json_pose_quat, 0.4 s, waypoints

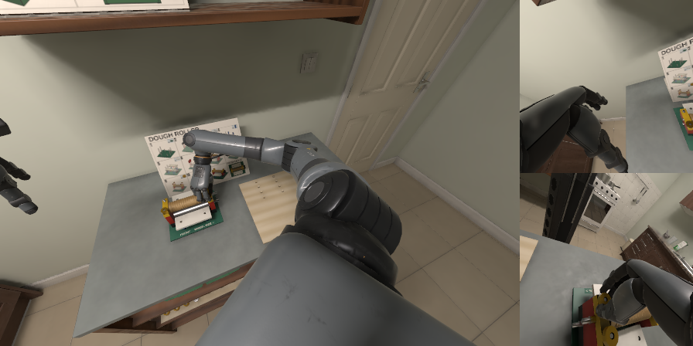R 517 -270 131, 0 0 -100, -45 89 0, 19, tips 16 28 124, 25 64 125, 6 64 125, -13 40 67. L 605 59 430, 0 0 -100, -100 0 0, 96, tips 17 13 122, 29 -106 123, 6 -107 125, -18 -107 121. Base. Head -53 47. Camera 99 -63 710, 41 -54 -73, -80 -61 0
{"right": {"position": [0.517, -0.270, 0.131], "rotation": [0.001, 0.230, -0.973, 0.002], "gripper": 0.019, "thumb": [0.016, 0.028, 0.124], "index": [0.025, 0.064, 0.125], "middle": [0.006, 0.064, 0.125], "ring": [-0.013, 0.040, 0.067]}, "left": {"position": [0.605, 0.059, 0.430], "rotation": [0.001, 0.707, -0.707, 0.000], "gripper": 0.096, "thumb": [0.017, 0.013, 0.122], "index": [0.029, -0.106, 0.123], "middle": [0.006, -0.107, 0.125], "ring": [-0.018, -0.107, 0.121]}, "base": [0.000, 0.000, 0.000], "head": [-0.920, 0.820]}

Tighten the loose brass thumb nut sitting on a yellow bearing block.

{"right": {"position": [0.516, -0.271, 0.132], "rotation": [0.002, -0.199, -0.980, 0.000], "gripper": 0.001, "thumb": [0.019, 0.049, 0.117], "index": [0.024, 0.054, 0.122], "middle": [0.006, 0.054, 0.120], "ring": [-0.013, 0.040, 0.062]}, "left": {"position": [0.604, 0.058, 0.430], "rotation": [0.000, 0.707, -0.707, 0.000]}}
